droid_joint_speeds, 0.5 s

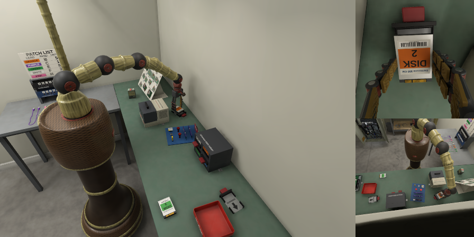R joints -34 80 7 42 0 51 -91, 687 445 55, -2 -1 -100, -82 -57 2, 69. Torso joints 486. Base. Camera 519 -1020 1036, 9 79 -60, 99 -13 -2

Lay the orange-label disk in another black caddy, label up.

[0.01, 0.01, 0.00, 0.00, 0.00, -0.01, -0.01, 0.56, 0.000, 0.000, 0.000, 0.000]
